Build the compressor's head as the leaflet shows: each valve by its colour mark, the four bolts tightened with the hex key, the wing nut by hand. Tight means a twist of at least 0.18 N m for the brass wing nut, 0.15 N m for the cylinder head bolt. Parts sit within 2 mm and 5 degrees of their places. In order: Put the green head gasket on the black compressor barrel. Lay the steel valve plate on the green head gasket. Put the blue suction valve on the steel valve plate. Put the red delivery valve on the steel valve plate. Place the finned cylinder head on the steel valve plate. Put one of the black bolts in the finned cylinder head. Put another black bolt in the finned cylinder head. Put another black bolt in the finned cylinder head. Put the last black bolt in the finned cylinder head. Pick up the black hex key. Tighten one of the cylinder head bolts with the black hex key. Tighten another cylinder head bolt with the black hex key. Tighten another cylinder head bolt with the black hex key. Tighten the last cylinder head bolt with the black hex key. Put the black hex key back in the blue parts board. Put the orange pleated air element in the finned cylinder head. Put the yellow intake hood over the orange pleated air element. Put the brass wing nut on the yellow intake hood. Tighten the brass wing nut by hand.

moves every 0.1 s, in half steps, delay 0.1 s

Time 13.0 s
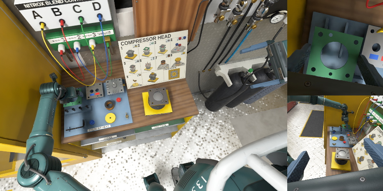C565 R584604323405528488479469593110e667634278 L404684334494595530598501518093e425620245

L592470483499564498500
L596478494499566498500
L595482497499564498500
L595484497499564498500
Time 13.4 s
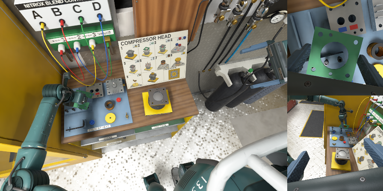C565 R584604323405528488479469593110e667634278 L423677329508595530596501472093e421618238

L593484497499566498500
L591484498500566500500
L587484499500564500500e513492534
L584484501499564498500e517494539
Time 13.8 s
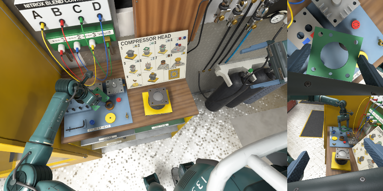C565 R584604323405528488479469593110e667634278 L443673329521595522571500430093e423618242

L579486500499564498500
L579488500500564500500
L577486501500562500500
L577486501500562500500
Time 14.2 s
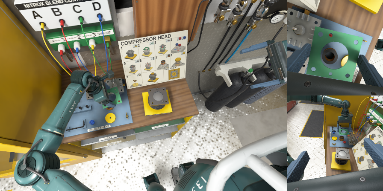C565 R584604323405528488479469593110e667634278 L462670329529595509529500404093e427617251

L575488502500564500500
L576490504500564500500
L574494504500562500500
L574496504500564500500
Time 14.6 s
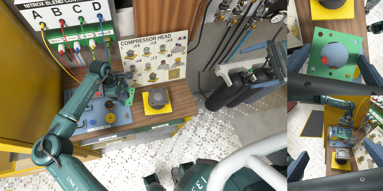C565 R584604323405528488479469593110e667634278 L479667329530595494480500402093e435617263

L573498507500564500500
L572500509500564500500
L570502510500562500500
L572502509500564500500
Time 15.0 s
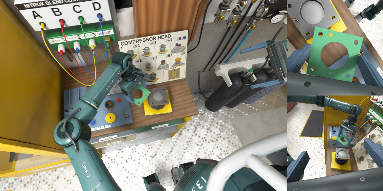C565 R584604323405528488479469593110e667634278 L495667331524595480436500423093e448617275

L570502510500564500500
L568502511502560499500
L557502511502552499500
L543502507500542500500
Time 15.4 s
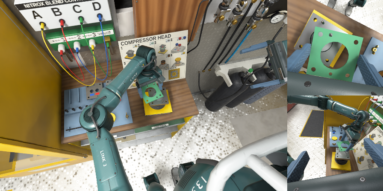C565 R584604323405528488479469593110e667634278 L511667333512595471407500462093e466616284

L532502505500530500500
L520500503501518502500
L509500501
L503500501502502499500
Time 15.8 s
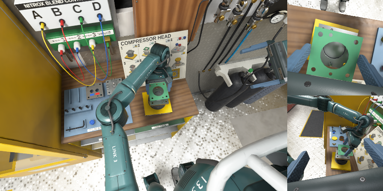C565 R584604323405528488479469593110e667634278 L518667334504595469401500486093e476614288

hold
hold
L499502498
L500504494
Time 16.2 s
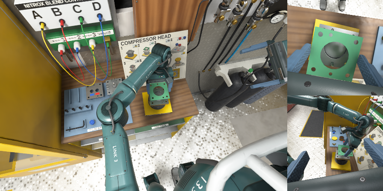C565 R584604323405528488479469593110e667634278 L519667334504595470401500487093e476614288

L499506492
L499508492
L499510492497500499500
L502508493
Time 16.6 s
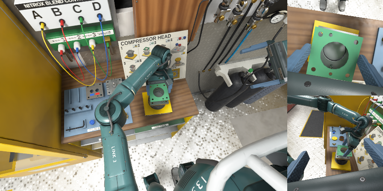C565 R584604323405528488479469593110e667634278 L519669333504595470401500487093e474615287

L500508494
L500510496
L499510498
L500510500
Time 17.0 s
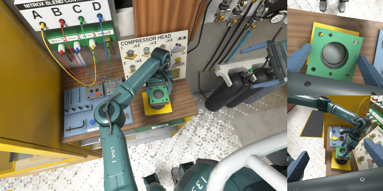C565 R584604323405528488479469593110e667634278 L519671332505595469401500487093e473617287

L500512500
L500512500
L500512500
L500512500
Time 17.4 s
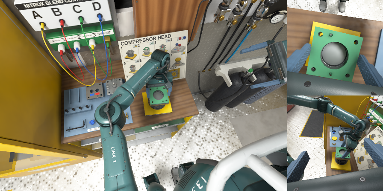C565 R584604323405528488479469593110e667634278 L519673332505595469401500487093e474618287

L500510500
L500508500
L500506500
hold
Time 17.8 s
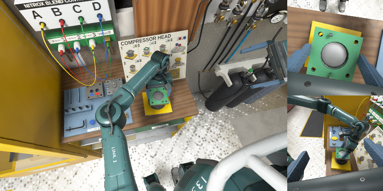C565 R584604323405528488479469593110e667634278 L519675332504595469401500487093e474619287

L500500500
hold
hold
hold
hold
